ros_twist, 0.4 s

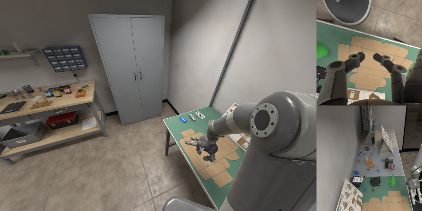R 451 -5 204, 0 0 -100, 64 77 0, 21, tips 0 -24 176, 30 124 157, 0 21 178, -30 124 157. Base. Camera 24 182 910, 75 22 -62, 28 -96 0

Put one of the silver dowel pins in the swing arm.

twist: {linear: {x: 0.000, y: 0.000, z: 0.000}, angular: {x: 0.00, y: 0.00, z: 0.00}}
gripper: {position: 0.021}
thumb: {thumb_x: 0.000, thumb_y: 0.000, thumb_z: 0.000}
index: {index_x: 0.000, index_y: 0.000, index_z: 0.000}
middle: {middle_x: 0.000, middle_y: 0.000, middle_z: 0.000}
ring: {ring_x: 0.000, ring_y: 0.000, ring_z: 0.000}
cmd_vel: {linear: {x: 0.260, y: -0.009}, angular: {z: -0.174}}
